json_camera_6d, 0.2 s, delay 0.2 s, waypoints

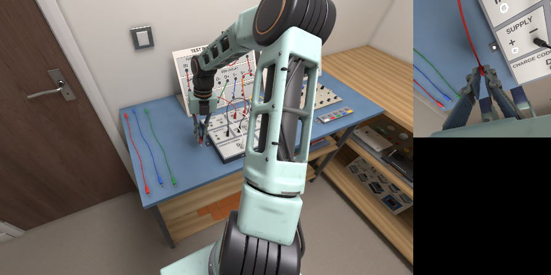R -24 -6 805, -5 78 62, 98 -8 18, 11. Base. Camera 684, 0 -66 -75
{"arm": {"position": [-0.024, -0.006, 0.805], "rotation": [-0.190, -0.620, 0.761, 0.980, -0.076, 0.182], "gripper": 0.011}, "base": [0.000, 0.000, 0.000]}

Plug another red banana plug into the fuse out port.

{"arm": {"position": [-0.008, -0.045, 0.818], "rotation": [-0.256, -0.869, 0.423, 0.951, -0.149, 0.270], "gripper": 0.005}, "base": [0.000, 0.000, 0.000]}
